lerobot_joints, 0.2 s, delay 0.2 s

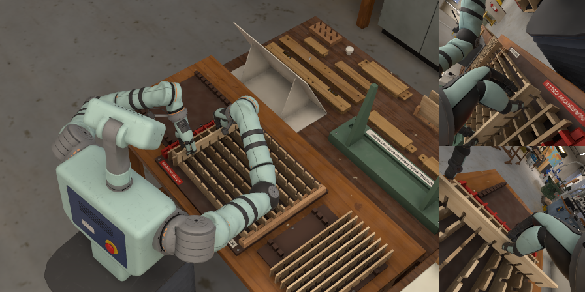R joints 71 18 -41 77 97 -89 5, 523 71 100, -1 1 -100, 20 98 1, 2, tips 12 32 104, 17 46 105, 4 46 106. L joints 48 46 -30 119 124 -104 -1, 376 100 105, 0 0 -100, 20 98 0, 21, tips 12 -23 105, 17 -56 105, 4 -56 105. Torso joints 249. Base. Camera -418 -753 1585, 46 41 -78, 66 -75 0
{"right_j1.pos": 70.6, "right_j2.pos": 18.4, "right_j3.pos": -41.4, "right_j4.pos": 77.2, "right_j5.pos": 97.1, "right_j6.pos": -88.7, "right_j7.pos": 5.5, "right_grip.pos": 2, "right_thumb_x.pos": 12.3, "right_thumb_y.pos": 31.5, "right_thumb_z.pos": 104.3, "right_index_x.pos": 17.4, "right_index_y.pos": 45.6, "right_index_z.pos": 105.4, "right_middle_x.pos": 3.9, "right_middle_y.pos": 46.0, "right_middle_z.pos": 105.6, "left_j1.pos": 48.4, "left_j2.pos": 46.1, "left_j3.pos": -30.3, "left_j4.pos": 119.3, "left_j5.pos": 124.3, "left_j6.pos": -104.1, "left_j7.pos": -0.6, "left_grip.pos": 25, "left_thumb_x.pos": 12.5, "left_thumb_y.pos": -22.6, "left_thumb_z.pos": 105.0, "left_index_x.pos": 17.4, "left_index_y.pos": -55.7, "left_index_z.pos": 105.4, "left_middle_x.pos": 3.6, "left_middle_y.pos": -55.8, "left_middle_z.pos": 104.9, "t1.pos": 248.8, "forward.pos": 0.0, "left.pos": 0.0, "turn_left.pos": 0.0}

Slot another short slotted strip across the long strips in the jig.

{"right_j1.pos": 68.4, "right_j2.pos": 17.8, "right_j3.pos": -41.8, "right_j4.pos": 76.6, "right_j5.pos": 94.9, "right_j6.pos": -86.5, "right_j7.pos": 3.3, "right_grip.pos": 0, "right_thumb_x.pos": 12.8, "right_thumb_y.pos": 41.4, "right_thumb_z.pos": 101.2, "right_index_x.pos": 17.6, "right_index_y.pos": 38.6, "right_index_z.pos": 102.6, "right_middle_x.pos": 3.4, "right_middle_y.pos": 41.8, "right_middle_z.pos": 103.7, "left_j1.pos": 45.6, "left_j2.pos": 45.0, "left_j3.pos": -30.8, "left_j4.pos": 118.8, "left_j5.pos": 121.1, "left_j6.pos": -103.3, "left_j7.pos": -3.1, "left_grip.pos": 19, "left_thumb_x.pos": 12.5, "left_thumb_y.pos": -27.6, "left_thumb_z.pos": 104.0, "left_index_x.pos": 17.4, "left_index_y.pos": -52.7, "left_index_z.pos": 105.4, "left_middle_x.pos": 3.6, "left_middle_y.pos": -53.8, "left_middle_z.pos": 104.9, "t1.pos": 248.8, "forward.pos": 0.1, "left.pos": 0.0, "turn_left.pos": 0.0}
